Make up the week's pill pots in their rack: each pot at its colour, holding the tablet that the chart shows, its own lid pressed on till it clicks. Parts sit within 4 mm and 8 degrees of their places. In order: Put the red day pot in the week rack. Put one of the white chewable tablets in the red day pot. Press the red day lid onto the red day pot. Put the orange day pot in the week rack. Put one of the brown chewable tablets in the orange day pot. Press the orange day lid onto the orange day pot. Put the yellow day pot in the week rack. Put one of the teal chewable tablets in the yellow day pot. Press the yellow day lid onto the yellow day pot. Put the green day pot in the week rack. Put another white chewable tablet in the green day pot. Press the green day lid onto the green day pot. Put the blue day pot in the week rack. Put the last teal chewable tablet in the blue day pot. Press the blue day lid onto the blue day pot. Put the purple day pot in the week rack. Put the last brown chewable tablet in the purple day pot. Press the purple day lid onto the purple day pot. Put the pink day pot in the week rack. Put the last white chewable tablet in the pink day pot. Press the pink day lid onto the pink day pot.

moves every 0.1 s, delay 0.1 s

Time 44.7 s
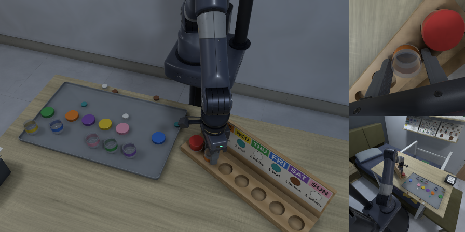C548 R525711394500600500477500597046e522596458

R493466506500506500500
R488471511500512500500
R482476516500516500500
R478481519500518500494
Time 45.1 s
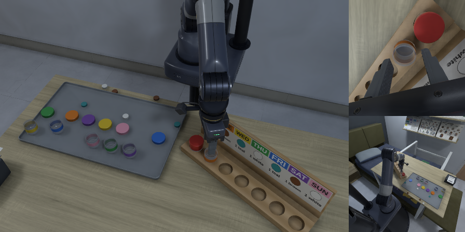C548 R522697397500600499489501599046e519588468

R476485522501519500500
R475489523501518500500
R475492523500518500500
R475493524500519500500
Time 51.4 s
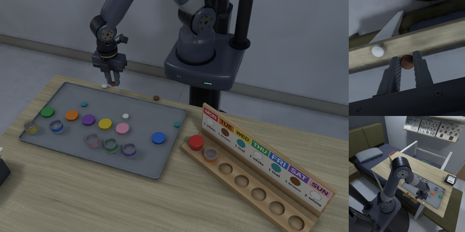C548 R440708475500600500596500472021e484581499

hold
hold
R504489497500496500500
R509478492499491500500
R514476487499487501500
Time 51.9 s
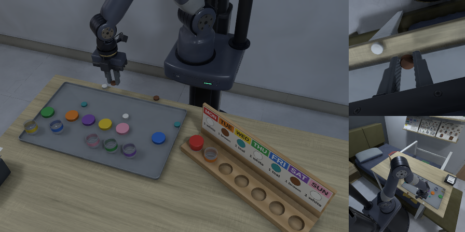C548 R441705473500600500597500476021e486581500

R519481483500484500500
R522485479500482500500
R523488478500481500500
R524490478500481499500
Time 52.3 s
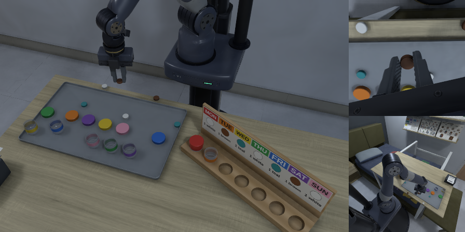C548 R451697464499600500600501504021e497577501

R524491478500482499500
R523493478500482500500
R524494477499482500500
R524495477499482499500
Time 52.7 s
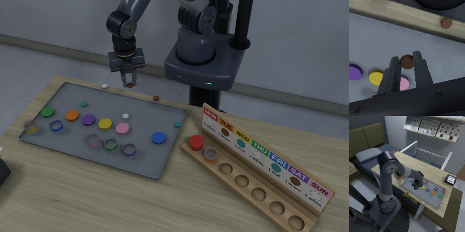C548 R460694456499600500596501528021e501576501

R524495477500482499500
R524496477500482500500
R524496477500482500500
R524497478499482500500
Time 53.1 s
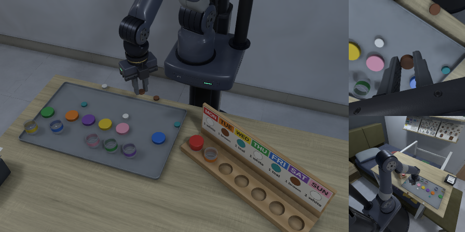C548 R471692445499600500585500553021e505576498

R524497477499482499500
R525498477500481499500
R524498477500481500500
R524498477500482500500
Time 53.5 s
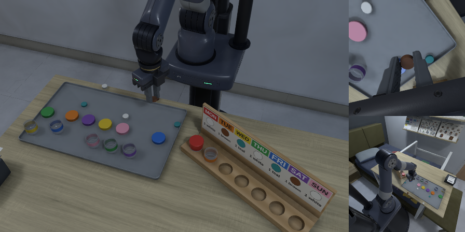C548 R481691435500600500567500575021e507577494

R524497477499482499500
R525498477499482499500
R524498477500482500500
R524498477500482500500
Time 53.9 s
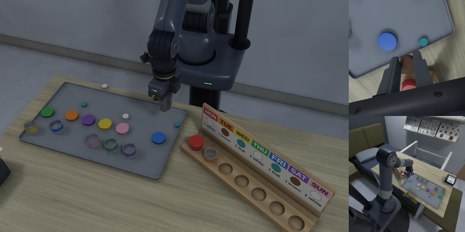C548 R492690425500600500544500590021e510578489

R524498478500482500500
R524499477499482500500
R524500477499482499500
R524500477500482499500
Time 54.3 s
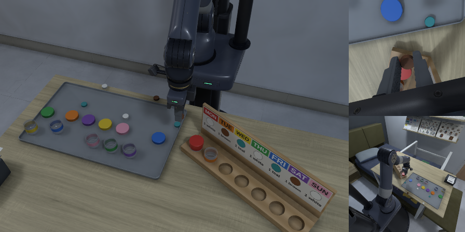C548 R504690413500600500514500599021e513581481

R524501477500482500500
R524503477500482500500
R524505478499482500500
R524508477499485500500
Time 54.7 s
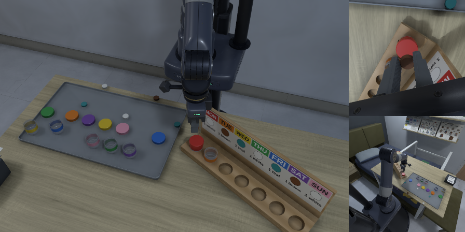C548 R513691404500600500490500600021e516584475

R524512477499489499500
R521521481500494499500
R515528486
R508527492
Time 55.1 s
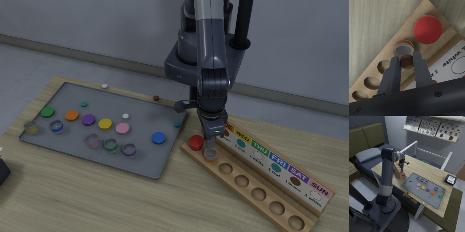C548 R523698395500600501476499597021e520590466

R502520498
R499509501
R499502502
hold
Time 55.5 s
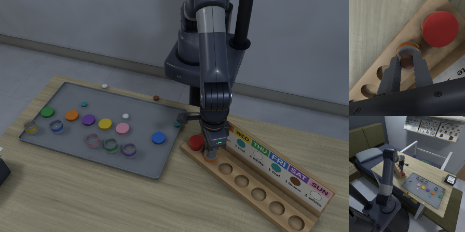C548 R525706393500600500477500597021e521594460

hold
R499499501
hold
hold
R498499502
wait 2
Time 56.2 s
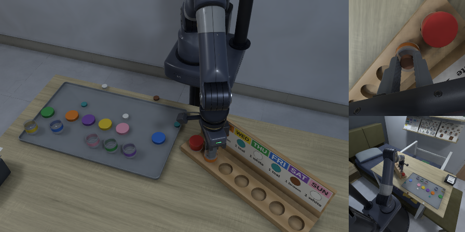C548 R524705393500600500477500597021e521594460

R500499501
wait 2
R500499501
R501499501500500500515
R500499501500500500507
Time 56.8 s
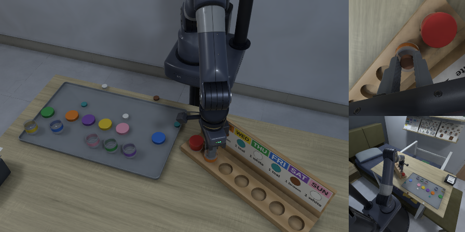C548 R524705393500600500477500597021e521594460

hold
R499500501
hold
hold
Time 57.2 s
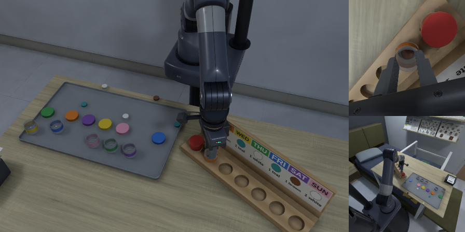C548 R524705393500600500477500597028e521594460

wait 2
R497485502
R493472504
R479468509
R465472515
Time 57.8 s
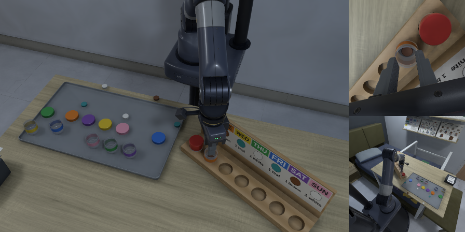C548 R523700394500600500477500597028e520591463

R456480519
R452487521500500500536
R450492522
R450494521500500501500
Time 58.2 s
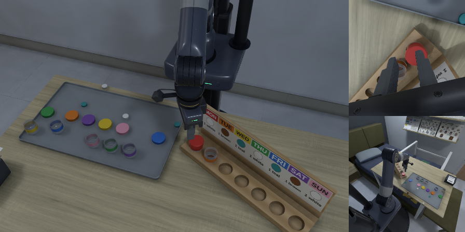C548 R506691401501600500477500597032e513585472

R449497521
R449499521
R450500521
R449500522
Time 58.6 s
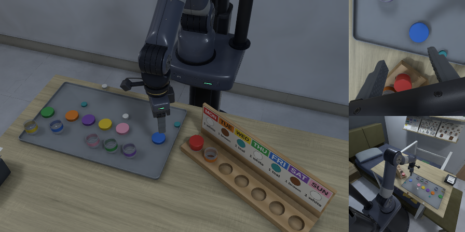C548 R484689410500600500477500597064e505583478

R450501521
R450501521
R451502521
R450502521
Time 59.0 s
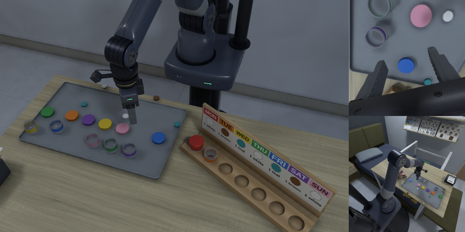C548 R462690419501600500477500597064e497584481

R450503520
R450504521
R450506521500500501500
R450507520
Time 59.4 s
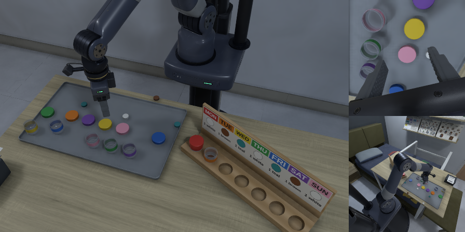C548 R440691429501600500477500597064e487586482

R451509520
R452512520
R456518519
R463523516
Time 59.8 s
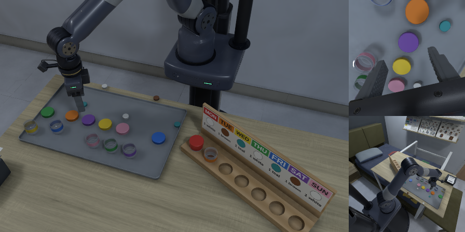C548 R416696438501600500477500597064e471594483

R475523511
R488520505
R497511501
hold
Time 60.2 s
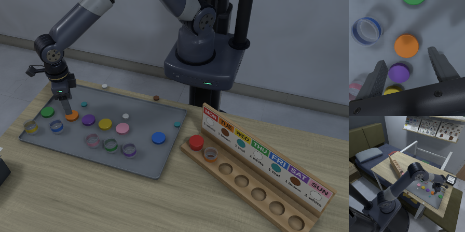C548 R407706442501600500476500597064e465600482

hold
hold
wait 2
R502499500
hold
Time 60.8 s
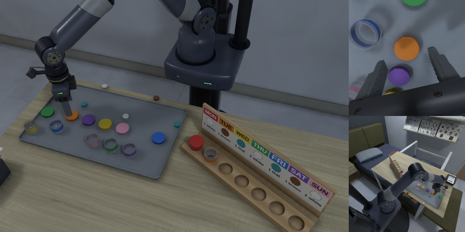C548 R407706442500600500477500597064e465600482

hold
hold
R500509501
R500518501
